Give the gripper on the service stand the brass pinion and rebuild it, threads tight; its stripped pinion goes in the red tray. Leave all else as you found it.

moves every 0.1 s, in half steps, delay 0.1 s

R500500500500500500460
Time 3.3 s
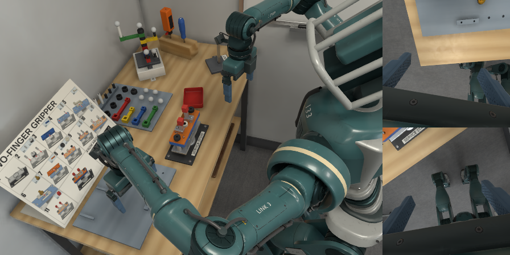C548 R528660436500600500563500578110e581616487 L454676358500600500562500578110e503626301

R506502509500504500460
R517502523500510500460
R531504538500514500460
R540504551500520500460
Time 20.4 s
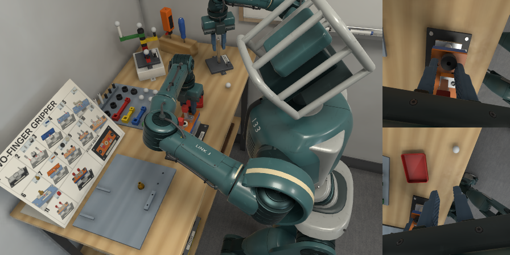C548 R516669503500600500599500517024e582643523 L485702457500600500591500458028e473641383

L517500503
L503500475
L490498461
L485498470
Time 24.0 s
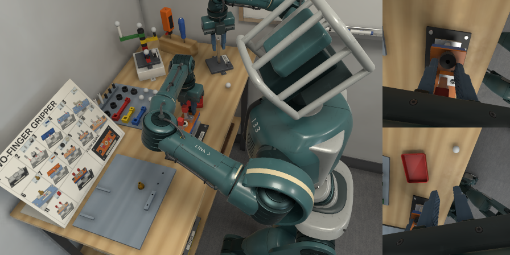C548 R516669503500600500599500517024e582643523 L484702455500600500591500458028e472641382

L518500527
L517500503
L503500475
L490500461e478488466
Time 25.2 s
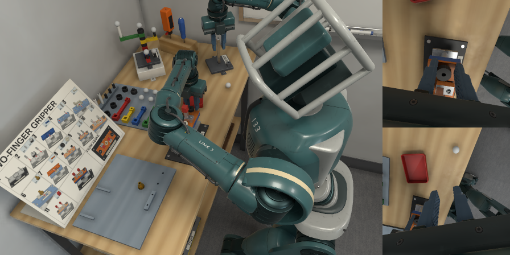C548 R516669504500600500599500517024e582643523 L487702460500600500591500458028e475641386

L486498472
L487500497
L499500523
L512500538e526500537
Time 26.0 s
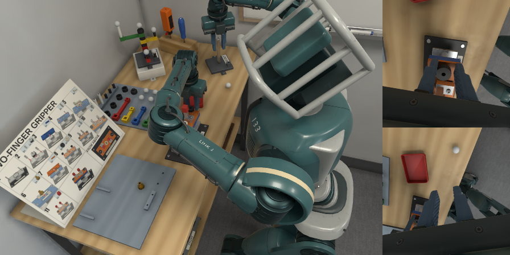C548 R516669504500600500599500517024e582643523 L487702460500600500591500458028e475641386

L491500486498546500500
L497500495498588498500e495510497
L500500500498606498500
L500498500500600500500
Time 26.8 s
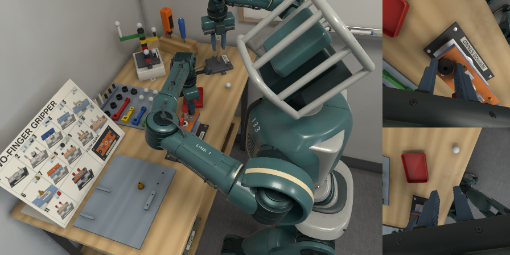C548 R516669503500600500599500517024e582643523 L486701458500600500530500405028e473643384

L500500500500500500493
hold
hold
L500500498
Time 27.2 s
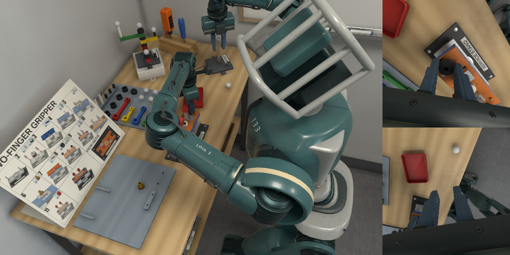C548 R516669504500600500599500517024e582643523 L486701458500600500529500404024e473643384

L500500498500492500500
L500500498500452500500
L500500498500412500500
L500500498500394500500e502490498
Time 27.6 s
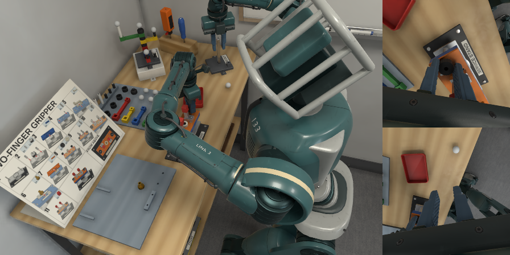C548 R516669504500600500599500517024e582643523 L486701458500600500552500414024e473643384

L500500498500390500500
L500500498500390500500e504484499
L500500498500388500500
L500500498500388500500
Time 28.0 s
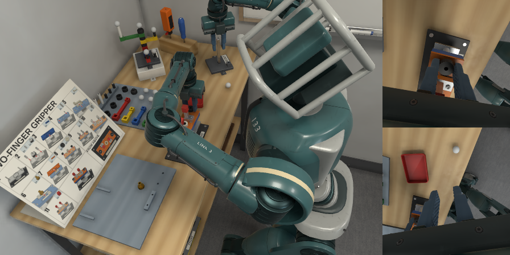C548 R516669504500600500599500517024e582643523 L486701458500600500598500479024e474640384

L502500498500404500510e506482499
L502500498500482500506
L502500498500564500500
L500500500498602500500
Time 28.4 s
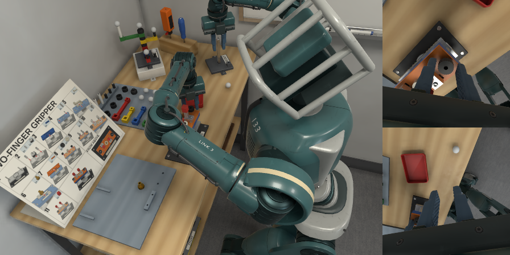C548 R516669503500600500599500517024e582643523 L486701458500600500599500515030e475638384

L498502500498608500500e498512500
L500500500500610500500
L500500500500610500500
L500500500500610500500e496512501
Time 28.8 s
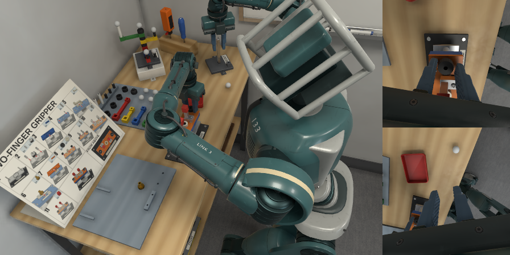C548 R516669503500600500599500517024e582643523 L486701458500600500578500438030e474641384

L500500500500594500490
L500500500500518500500
L500500500500434500500e505488503
L502500498500396500500
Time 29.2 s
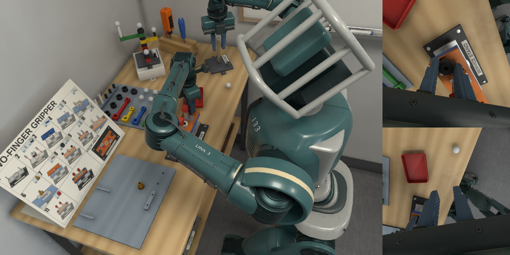C548 R516669504500600500599500517024e582643523 L486701458500600500552500414024e473644384

L502500498500390500500
L502500498500390500500e504486501
L502500500500390500500
L502500500500390500500e506482501
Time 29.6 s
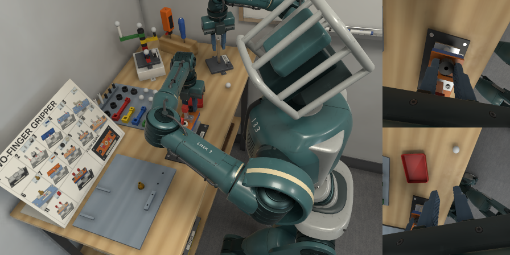C548 R516669504500600500599500517024e582643523 L486701458500600500598500480024e474640384

L500500498500404500510
L502500498500482500506
L500500500500566500500
L500500500500602500500e496512501
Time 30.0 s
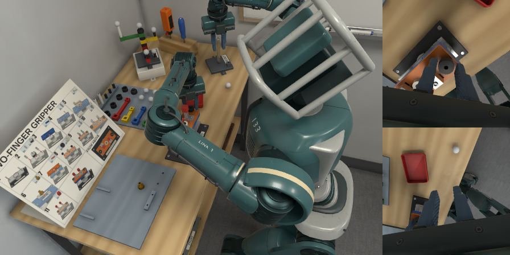C548 R516669503500600500599500517024e582643523 L486701458500600500599500515030e474638384

L500502500498608500500
L500500500498610500500
L500500500500610500500e496512501
L498500500500610500500
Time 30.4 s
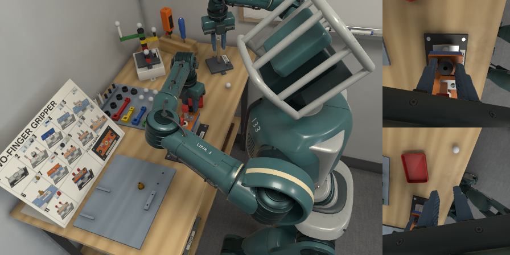C548 R516669503500600500599500517024e582643523 L486701458500600500578500438030e474642384

L500500500500594500490
L500500500500518500500e500500500
L500500500500436500500
L502500500500396500500e504486501
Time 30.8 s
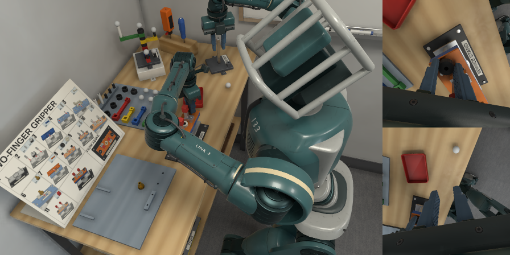C548 R516669504500600500599500517024e582643523 L486701458500600500552500414024e473643384

L502500500500388500500
L502500500500390500500e504486499
L502500498500400500500
L502500500500438500500
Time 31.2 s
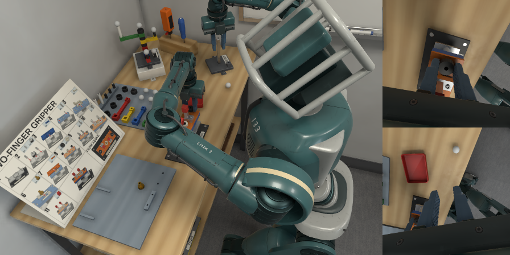C548 R516669503500600500599500517024e582643523 L486701458500600500598500480024e474641384

L502500500500478500500
hold
L502500500500500500500
hold
L502500498500494500500
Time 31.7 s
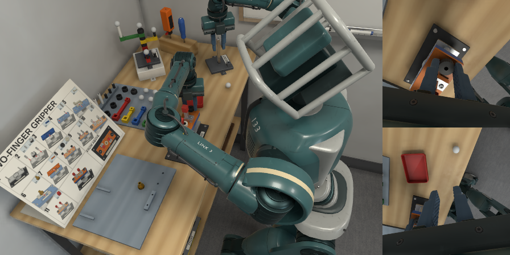C548 R516669503500600500599500517024e582643523 L486701458500600500600500499024e474640384

L500500500500456500500e504488499
L500500500500430500510
L502500500500486500505
L500500500500564500500
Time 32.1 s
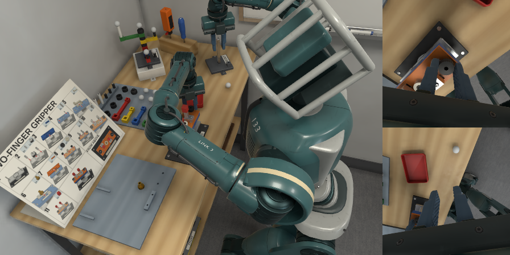C548 R516669503500600500599500517024e582643523 L486701458500600500596500527029e475638384

L500500498500602500500e495510497
L500500498500610500500
L500500500500610500500
L500500500498610500500e498510502
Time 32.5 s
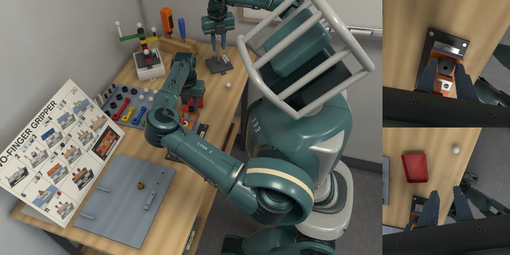C548 R516669503500600500599500517024e582643523 L486701458500600500594500465029e474641384

L498500500498610500500
L500500500500594500491
L500500500500516500500e500500500
L500500500500434502500
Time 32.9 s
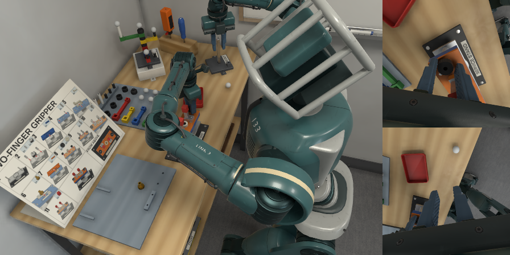C548 R516669503500600500599500517024e582643523 L486701458500600500541500409028e473644384

L500500498500396500500e504484501
L500500498502390500500
L500500498500390500500
L500500498500390500500e504486501
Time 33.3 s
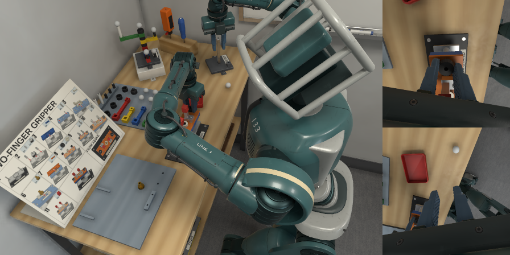C548 R516669504500600500599500517024e582643523 L486701458500600501587500451024e474641384

L500500498500388500500
L502500498500406500510
L502500498500482498506e503494503
L500500500500564500500
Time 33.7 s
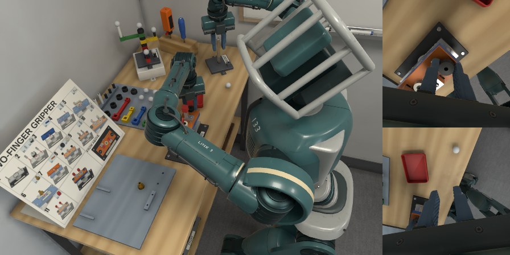C548 R516669504500600500599500517024e582643523 L486701458500600500596500527027e474639384

L500500502500602500500
L500500500498610500500
L498500500498610500500e498510500
L500500500498610500500
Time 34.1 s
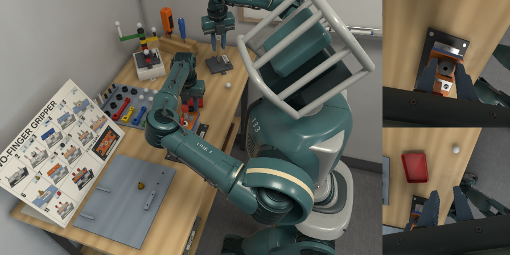C548 R516669503500600500599500517024e582643523 L486701458500600500594500465030e474641384

L502500500500610500500
L500500500500594500490e498508498
L498500500500516500500
L500500500500436500500
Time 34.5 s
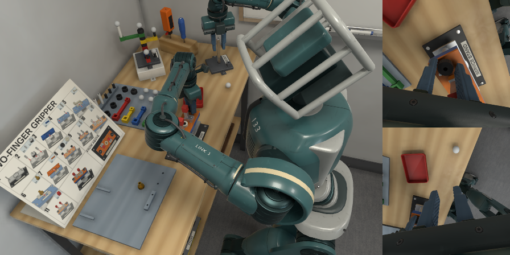C548 R516669503500600500599500517024e582643523 L486701458500600500541500409028e473644384

L502500500500398500500e504486501
L502500500500390500500
L500500500500390500500
L500500500502390500500e504482501
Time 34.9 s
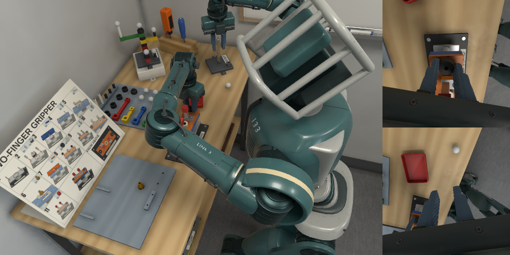C548 R516669503500600500599500517024e582643523 L486701458500600500587500451024e474641384

L500500500502390500500
L500500500500398500500
L500498500500436500500
L500494500
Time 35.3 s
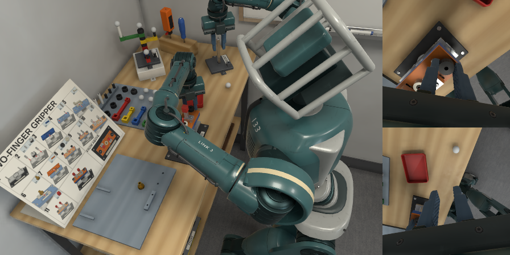C548 R516669503500600500599500517024e582643523 L486701458500600500595500530024e475639384

L500494500
L500494500
hold
hold
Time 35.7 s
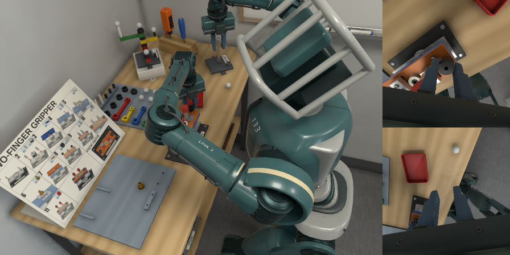C548 R516669503500600500599500517024e582643523 L486700458500600500592500539024e475638384

hold
L500482500
L500460500
L500442498
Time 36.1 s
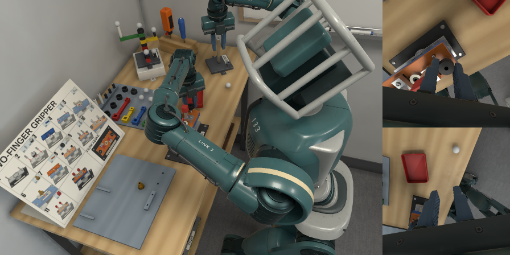C548 R516669503500600500599500517024e582643523 L486697458500600500592500539024e475637384

L495434495e509464492
L475438477500506500500
L453452455500514500500
L436478438500520500500
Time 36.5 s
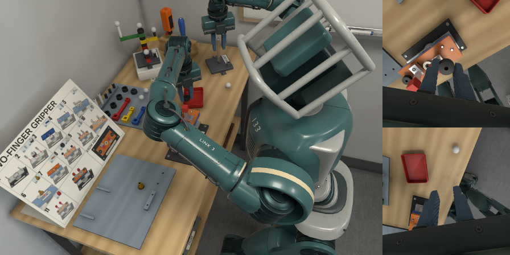C548 R516669504500600500599500517024e582643523 L482684454500600500594500535024e475631381

L428496432498526500500
L428506430498528498500e467506431
L428506430498528500500
L425506428500530500500
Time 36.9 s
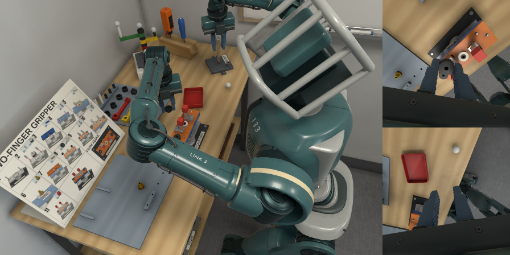C548 R516669503500600500599500517024e582643523 L467683439500600500599500517024e467631366

L425506428500530500500
L425506428498528500500
L428506430498528500500e487510441
L426508430498530500500e492508442
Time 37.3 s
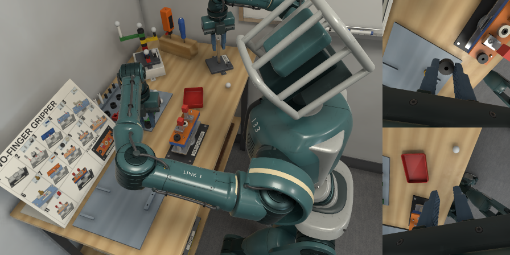C548 R516669503500600500599500517024e582643523 L450684423500600500600500494024e462634351

L430516433500530500500e491516449
L450548449500528500500e490530461
L471580471498528500500e491538477
L487592488498528500500
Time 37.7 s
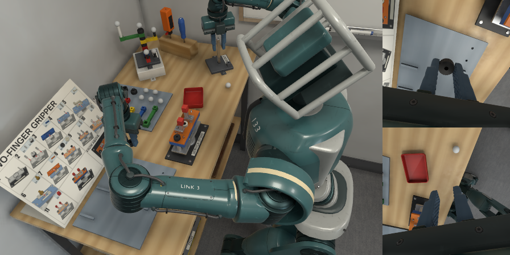C548 R516669503500600500599500517024e582643523 L437692411500600500596500472024e460638340

L496590499500526500500
L500582500500516502500
L500574500
L500562500
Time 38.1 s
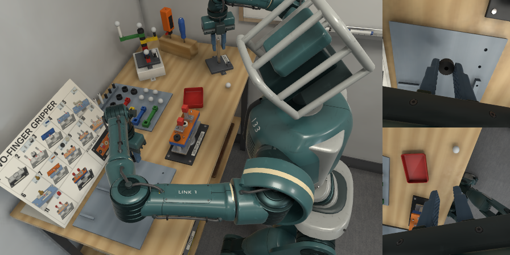C548 R516669503500600500599500517024e582643523 L436711410500600499591500458024e458648339

L500554500
L500544500e499516504
L500534500e500508502
L500522502
